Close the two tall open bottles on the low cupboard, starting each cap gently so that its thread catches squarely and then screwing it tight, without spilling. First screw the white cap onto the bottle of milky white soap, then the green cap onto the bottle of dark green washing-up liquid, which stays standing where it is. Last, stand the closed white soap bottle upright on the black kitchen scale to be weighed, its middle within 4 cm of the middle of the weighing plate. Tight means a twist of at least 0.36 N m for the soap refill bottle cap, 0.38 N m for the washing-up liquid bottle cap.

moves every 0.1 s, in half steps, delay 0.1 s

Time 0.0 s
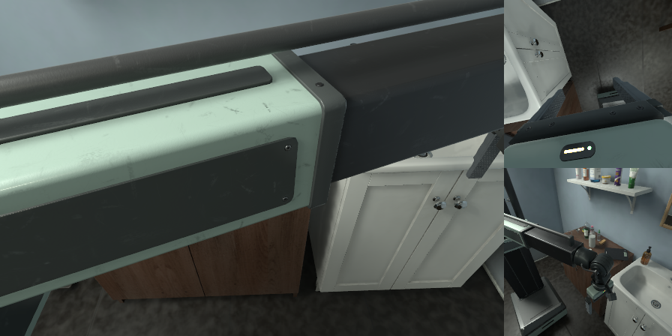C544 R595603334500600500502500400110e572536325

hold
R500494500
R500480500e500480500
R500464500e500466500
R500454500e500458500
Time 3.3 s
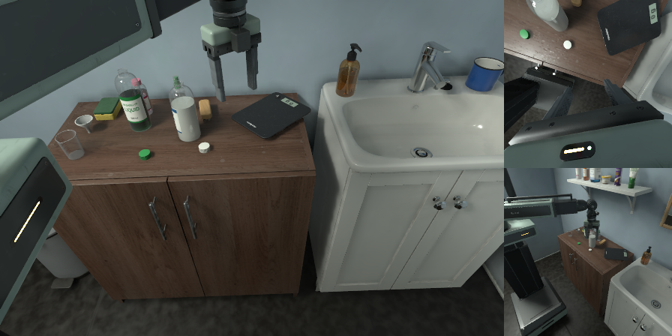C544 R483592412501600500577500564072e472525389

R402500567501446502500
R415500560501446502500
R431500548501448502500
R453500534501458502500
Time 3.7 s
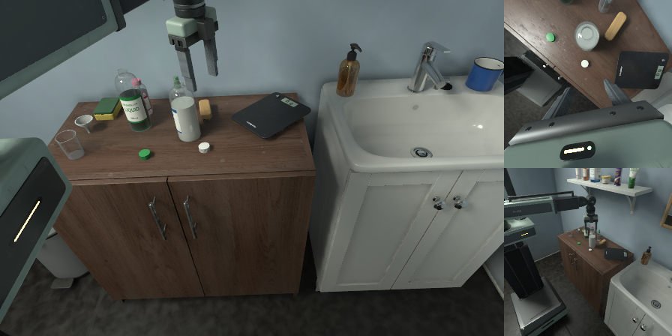C544 R465592424501600500549500587072e459525399

R472500519501472502500
R489500508
R497500502500496500500
hold
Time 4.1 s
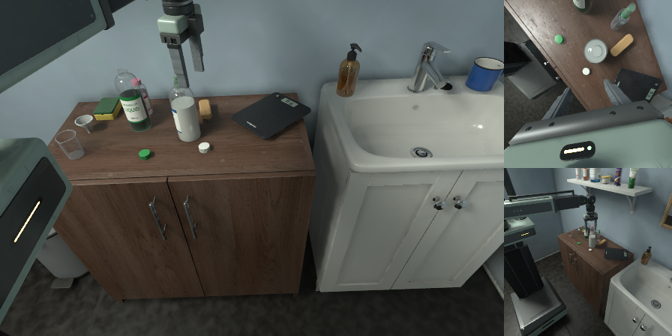C544 R460592428500600500532500595072e454525403

hold
hold
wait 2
R500500490500502500500
R501500482
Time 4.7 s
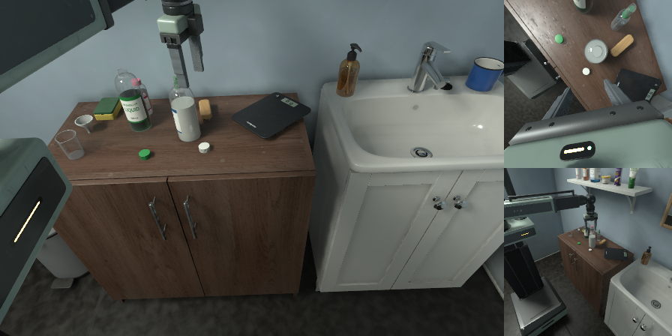C544 R460592427500600500532500595072e453525404

R501500482500502500500
R501500484
hold
hold
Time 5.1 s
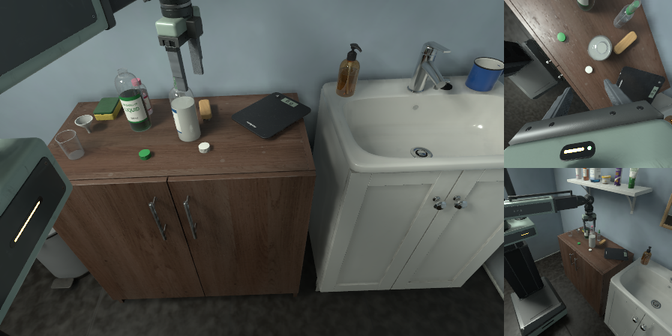C544 R460592424500600500533500594072e453525400

hold
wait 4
R500502500
R500510500e502510499
R500522500e502524499
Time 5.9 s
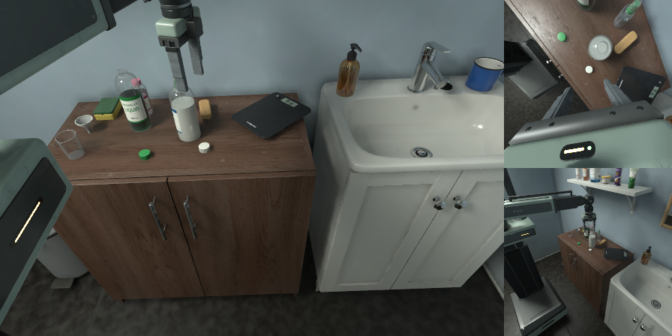C544 R460592424500600500533500594072e453525400

R500536500e502534499
R500546500e502542499
R500554500e502544499
R500556500e502544499
